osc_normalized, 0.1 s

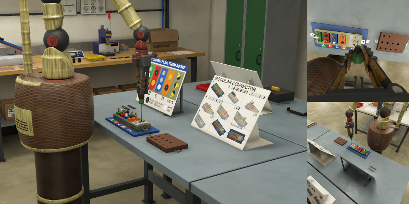R 290 -345 225, -1 0 -100, -10 -100 0, 31. Base. Camera -1179 -1857 725, 69 67 -26, 70 -72 0

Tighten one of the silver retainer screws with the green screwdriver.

[0.002, -0.003, 0.010, -0.006, 0.004, 0.027, 1.00, 0.000, 0.000, 0.000]
